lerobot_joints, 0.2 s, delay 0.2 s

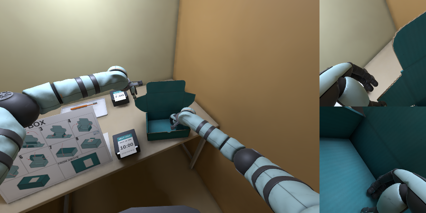R joints 46 23 -42 67 47 -61 38, 592 -107 817, 0 0 -100, 94 33 0, 25, tips 9 21 104, 18 58 105, 4 58 105. L joints 83 43 -76 77 77 -67 93, 641 113 1022, 3 -22 -97, -99 -16 1, 30, tips 12 -18 104, 18 -60 105, 4 -61 105. Torso joints 307. Base. Head -2 40. Camera 112 -2 1440, 72 -3 -69, -3 -100 0
{"right_j1.pos": 45.6, "right_j2.pos": 22.6, "right_j3.pos": -41.6, "right_j4.pos": 66.6, "right_j5.pos": 47.0, "right_j6.pos": -60.7, "right_j7.pos": 38.5, "right_grip.pos": 31, "right_thumb_x.pos": 9.0, "right_thumb_y.pos": 20.8, "right_thumb_z.pos": 104.3, "right_index_x.pos": 17.9, "right_index_y.pos": 58.1, "right_index_z.pos": 105.4, "right_middle_x.pos": 3.5, "right_middle_y.pos": 58.0, "right_middle_z.pos": 105.0, "left_j1.pos": 82.7, "left_j2.pos": 43.4, "left_j3.pos": -76.0, "left_j4.pos": 77.2, "left_j5.pos": 77.2, "left_j6.pos": -66.8, "left_j7.pos": 93.0, "left_grip.pos": 37, "left_thumb_x.pos": 12.4, "left_thumb_y.pos": -18.2, "left_thumb_z.pos": 103.9, "left_index_x.pos": 18.1, "left_index_y.pos": -60.4, "left_index_z.pos": 105.0, "left_middle_x.pos": 3.5, "left_middle_y.pos": -60.9, "left_middle_z.pos": 105.3, "t1.pos": 306.6, "forward.pos": 0.0, "left.pos": 0.0, "turn_left.pos": 0.0, "pan.pos": -1.9, "tilt.pos": 39.8}

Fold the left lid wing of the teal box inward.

{"right_j1.pos": 45.1, "right_j2.pos": 22.2, "right_j3.pos": -41.7, "right_j4.pos": 64.4, "right_j5.pos": 45.8, "right_j6.pos": -58.5, "right_j7.pos": 37.7, "right_grip.pos": 31, "right_thumb_x.pos": 11.6, "right_thumb_y.pos": 20.4, "right_thumb_z.pos": 104.3, "right_index_x.pos": 18.1, "right_index_y.pos": 58.2, "right_index_z.pos": 105.6, "right_middle_x.pos": 3.5, "right_middle_y.pos": 58.2, "right_middle_z.pos": 105.1, "left_j1.pos": 78.3, "left_j2.pos": 41.4, "left_j3.pos": -77.0, "left_j4.pos": 77.1, "left_j5.pos": 70.4, "left_j6.pos": -63.1, "left_j7.pos": 94.6, "left_grip.pos": 37, "left_thumb_x.pos": 11.9, "left_thumb_y.pos": -18.0, "left_thumb_z.pos": 103.8, "left_index_x.pos": 18.1, "left_index_y.pos": -61.1, "left_index_z.pos": 104.8, "left_middle_x.pos": 3.5, "left_middle_y.pos": -61.5, "left_middle_z.pos": 105.0, "t1.pos": 306.6, "forward.pos": 0.0, "left.pos": 0.0, "turn_left.pos": 0.0, "pan.pos": -2.0, "tilt.pos": 39.9}
